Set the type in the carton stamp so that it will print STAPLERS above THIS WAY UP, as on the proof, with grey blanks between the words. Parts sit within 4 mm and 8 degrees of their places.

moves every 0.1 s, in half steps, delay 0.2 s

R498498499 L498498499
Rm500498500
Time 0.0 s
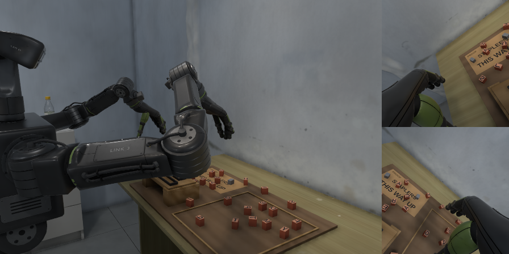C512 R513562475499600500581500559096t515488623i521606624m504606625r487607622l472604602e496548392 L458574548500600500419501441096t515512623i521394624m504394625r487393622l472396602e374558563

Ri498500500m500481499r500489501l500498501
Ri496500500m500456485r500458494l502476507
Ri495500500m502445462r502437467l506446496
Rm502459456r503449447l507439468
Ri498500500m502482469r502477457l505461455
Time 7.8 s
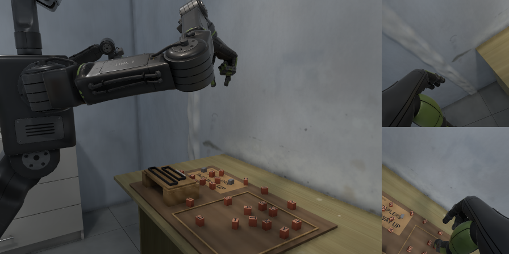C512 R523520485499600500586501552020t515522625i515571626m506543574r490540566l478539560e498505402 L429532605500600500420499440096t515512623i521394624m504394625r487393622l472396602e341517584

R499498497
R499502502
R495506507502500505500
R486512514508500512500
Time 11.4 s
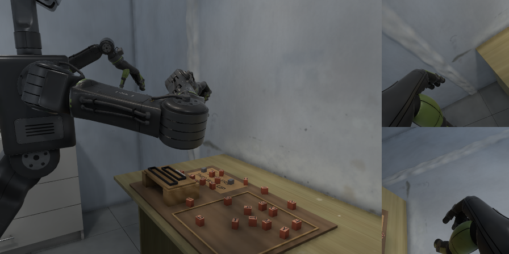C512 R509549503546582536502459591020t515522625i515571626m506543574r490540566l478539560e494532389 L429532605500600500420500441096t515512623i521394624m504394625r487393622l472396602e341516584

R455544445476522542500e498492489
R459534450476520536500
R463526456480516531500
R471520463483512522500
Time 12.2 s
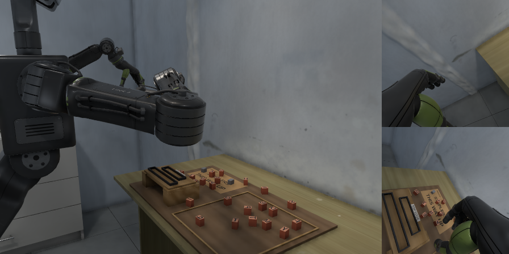C512 R491565483502600502540497592020t515522625i515571626m506543574r490540566l478539560e493530385 L429532605500600500420500441096t515512623i521394624m504394625r487393622l472396602e341517584

R499498497
hold
hold
hold
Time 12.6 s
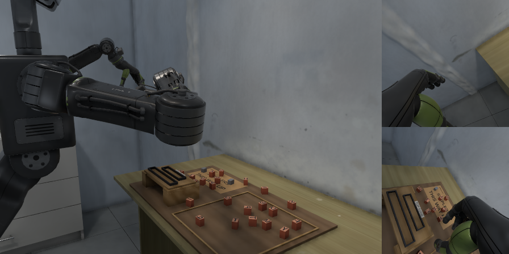C512 R490566482500600500541500591020t515522625i515571626m506543574r490540566l478539560e494530385 L429532605500600500420500441096t515512623i521394624m504394625r487393622l472396602e341517584

R505510491501500498500
R513522483
R524532471501498498500
R537540458500498496500
R549548444499498491500
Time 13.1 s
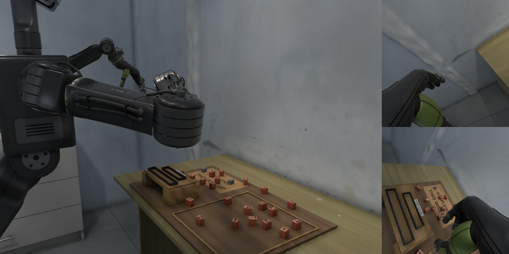C512 R491568481501600500541500591020t515522625i515571626m506543574r490540566l478539560e493531383 L429532605500600500420500441096t515512623i521394624m504394625r487393622l472396602e341517584

R559552434499498491500
R563556430501498492500
R565558428501496492500
R566560426500496489500
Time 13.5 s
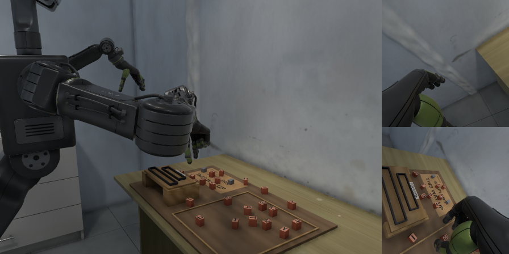C512 R502579469505600499540499592020t515522625i515571626m506543574r490540566l478539560e486531371 L429532605500600500420500441096t515512623i521394624m504394625r487393622l472396602e341517584

R563558430500498489500
R563556430499498491500
R562554431499498491500
R554548441499498491500
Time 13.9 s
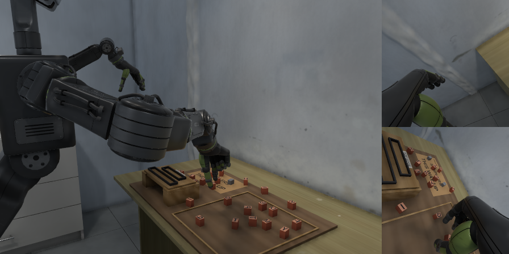C512 R516592454512599499537497593020t515522625i515571626m506543574r490540566l478539560e478530361 L429532605500600500420500441096t515512623i521394624m504394625r487393622l472396602e341517584

R541542453500498494500
R528536466500500496500e500500500
R517526478500500496500e503500503
R507510492
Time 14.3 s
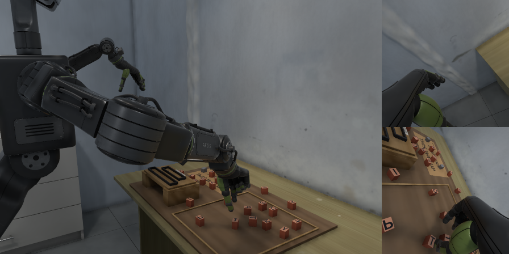C512 R528603441517599499535495594020t515522625i515571626m506543574r490540566l478539560e476530358 L429532605500600500420500441096t515512623i521394624m504394625r487393622l472396602e341517584

R501502498
hold
R498498499
hold
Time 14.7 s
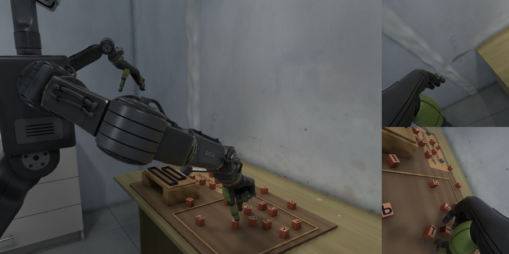C512 R530607438519598498535495594020t515522625i515571626m506543574r490540566l478539560e476530359 L429532605500600500420500441096t515512623i521394624m504394625r487393622l472396602e341517584

hold
R497498501
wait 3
R492504499500498500500
R487512500501496503500
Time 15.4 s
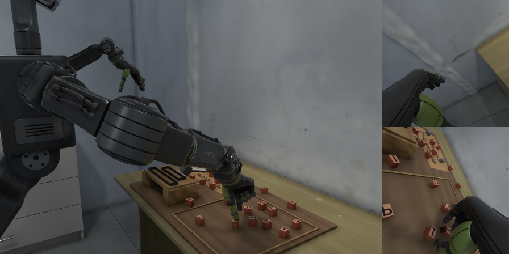C512 R530607438519598498535495594020t515522625i515571626m506543574r490540566l478539560e476530359 L429532605500600500420500441096t515512623i521394624m504394625r487393622l472396602e341517584

R489518500
R496520499
R498518499
R498516499t500507500i500495500
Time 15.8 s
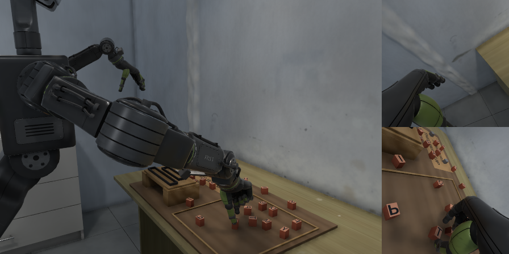C512 R529611438518598499533495594020t515522625i515571626m506543574r490540566l478539560e476531359 L429532605500600500420500441096t515512623i521394624m504394625r487393622l472396602e341517584

R498512499
R498506499t500506500i500494500
Rt500505500i500494500
Rt500505500i500494500
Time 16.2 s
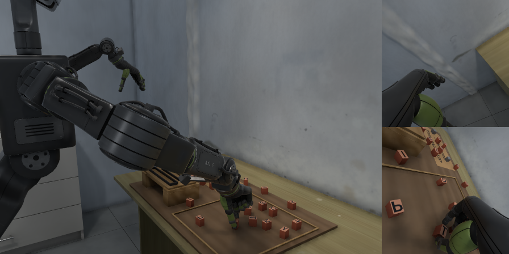C512 R528614439518598499533495594012t515528625i515567626m506543574r490540566l478539560e477532360 L429532605500600500420500441096t515512623i521394624m504394625r487393622l472396602e341517584

Rt500503500
Rt501504498i501495498r500500499
Rt501509497i501491497m500500497r500500497l501500498
Rt501511496i501490496
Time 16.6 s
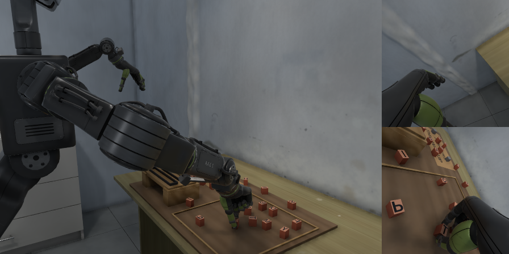C512 R528614439518598499533495594008t515530625i515564626m506543574r490540566l478539560e477533360 L429532605500600500420500441096t515512623i521394624m504394625r487393622l472396602e341517584

R501496498i501490497m500500497r500500497l501500497
R499484497m500500497r500500497
R498470499m500500497r500500497l501500497
R492466505498502499500m500500497r500500497
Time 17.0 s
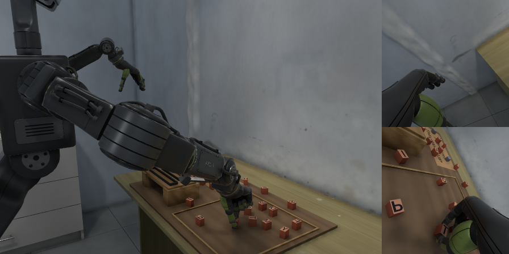C512 R529614438518598499533495594007t515531624i515563625m506544571r490540563l479539557e477532360 L429532605500600500420500441096t515512623i521394624m504394625r487393622l472396602e341517584

R482466515498506499500
R468466529497512501500m500500497r500501497l500500498
R455468541497516503500
R438472556494522504500
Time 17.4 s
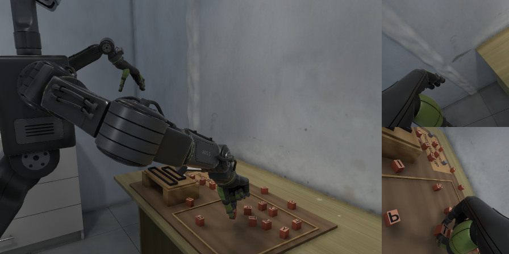C512 R526607441518598497536496593007t515531624i515563625m506544568r490540560l479539554e476530359 L429532605500600500420500441096t515512623i521394624m504394625r487393622l472396602e341517584

R428472567492528505500m500500497r500501498l500501498
R427472571494532504500
R427472571494534504500e540540570
R425476570493532506500t501510498m500501499r499501499l500501499e544542587
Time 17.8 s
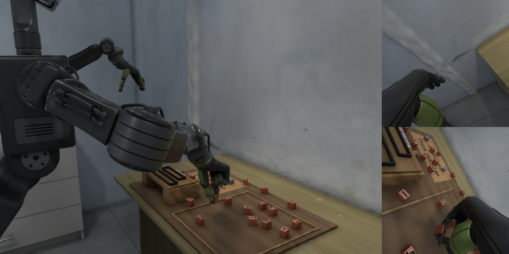C512 R513600454514598490553501585007t515531624i515563625m506544564r490541557l479540552e479534363 L429532605500600500420500440096t515512623i521394624m504394625r487393622l472396602e341517584

R425476570493532506500
R427478569493532506500
R430478566493530506500
R439482554494526504500
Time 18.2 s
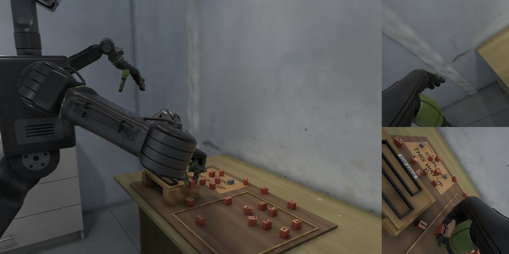C512 R497595470507598484572506569008t515531624i515563625m506545563r490542556l478541551e488544381 L429532605500600500420500441096t515512623i521394624m504394625r487393622l472396602e341517584

R452486544494522504500
R466488528497514503500
R479490516499508502500
R492494504
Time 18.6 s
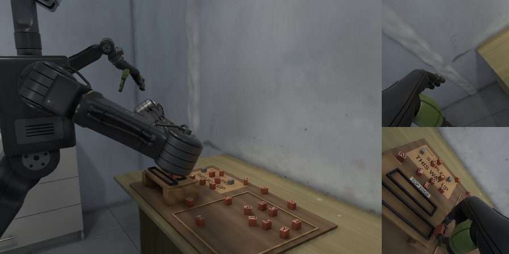C512 R484592482500598479583511555008t515531624i515563625m506545563r490542556l478541551e491552405 L429532605500600500420500441096t515512623i521394624m504394625r487393622l472396602e341517584

hold
hold
hold
hold
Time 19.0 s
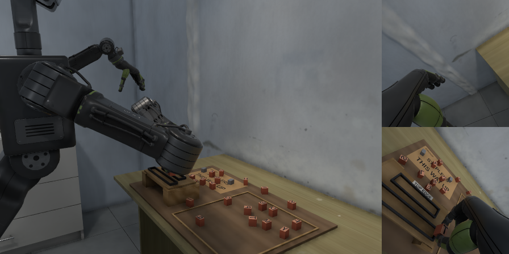C512 R483591483500598479584511553008t515531624i515563625m506545563r490542556l478541551e491553410 L429532605500600500420500441096t515512623i521394624m504394625r487393622l472396602e341517584

hold
hold
R501500496
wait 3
R497510497499502502500
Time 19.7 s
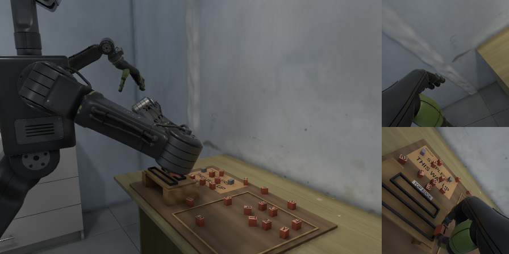C512 R483591483500598479584512553008t515531624i515563625m506545563r490542556l478541551e491553410 L429532605500600500420500441096t515512623i521394624m504394625r487393622l472396602e341517584

R494522498
R496524499e497504497
R499518497
R501510496
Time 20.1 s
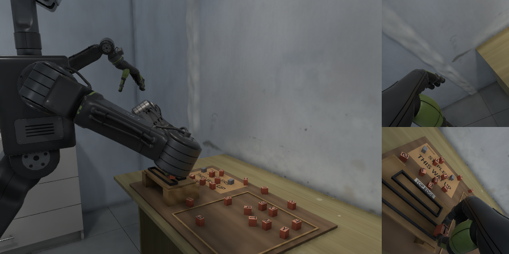C512 R482594483499598479585513552008t515531624i515563625m506545563r490542556l478541551e491554409 L429532605500600500420500441096t515512623i521394624m504394625r487393622l472396602e341517584

R501506498
R503500499503500499500
R503500499503500497500
R500502496505500491500
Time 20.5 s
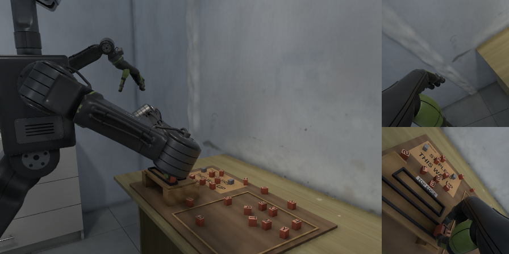C512 R483597483499598479585512552008t515531624i515563625m506545563r490542556l478541551e490555409 L429532605500600500420500441096t515512623i521394624m504394625r487393622l472396602e341516584

R496504492507500486500
R493506491511500483500
R493506491511500483500
R496502494508500490500
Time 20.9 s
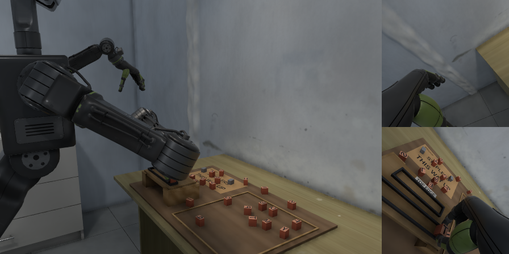C512 R482598482506598483585503552008t515531624i515563625m506545563r490542556l478541551e490556407 L429532605500600500420500440096t515512623i521394624m504394625r487393622l472396602e341516584

hold
R499498497501500498500
hold
hold
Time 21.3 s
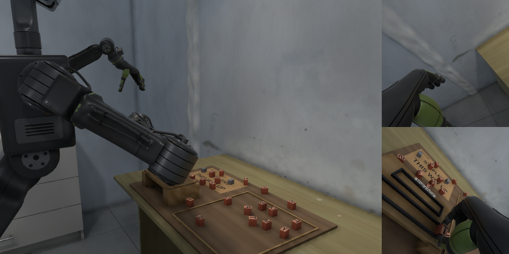C512 R482598482513598488585495552008t515531624i515563625m506545563r490542556l478541551e489557406 L429532605500600500420500441096t515512623i521394624m504394625r487393622l472396602e341516584

R499500497t500508498i501493498r500501500
R499502497t500503499i500498499
Rt500499500i500501500r500499500
R501496498t500496500i500503500r500499500
